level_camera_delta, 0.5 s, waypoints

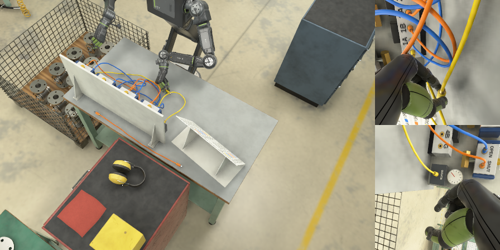R -567 1616 1472, -73 67 -15, 21 0 -98, 17, tips 15 24 124, 15 70 125, 7 43 74, -10 40 66, -22 39 60. L -81 1715 1187, 52 67 -53, 72 0 70, 2, tips 15 -34 124, 16 -58 126, 7 -44 64, -10 -42 57, -22 -41 52. Base. Camera 2550, 3 88 48, 100 -3 0

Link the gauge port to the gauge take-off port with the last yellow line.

R500500500500500500501t500499500i500500500m500500500r500500500l500500500 L551456530500515500498t501486496i503516494m500500499r499499499l500500500 B500500500
